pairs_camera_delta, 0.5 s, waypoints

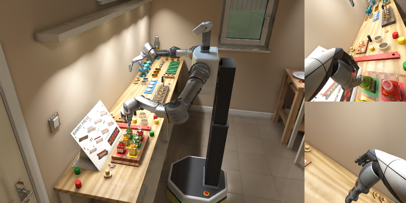R -137 -275 2116, 0 88 48, -98 -10 19, 104, tips 9 -10 133, 25 112 135, 7 113 135, -11 113 131. L -167 145 1646, -1 85 53, 43 48 -76, 25, tips 15 -29 134, 26 -70 135, 7 -71 135, -11 -45 64. Base. Camera 1915, 0 -88 -48

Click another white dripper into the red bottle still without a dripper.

R: position x=+0 y=+0 z=+1 rotation rx=-0.1 ry=+0.0 rz=+0.0 | L: position x=-30 y=-63 z=+132 rotation rx=-2.1 ry=+0.2 rz=-0.2 grip=+6 thumb thumb_x=+0 thumb_y=+2 thumb_z=+0 index index_x=+0 index_y=-4 index_z=+0 middle middle_x=+0 middle_y=-3 middle_z=+0 ring ring_x=+0 ring_y=+1 ring_z=+6 | base forward=+0 left=+0 turn_left=+0.0
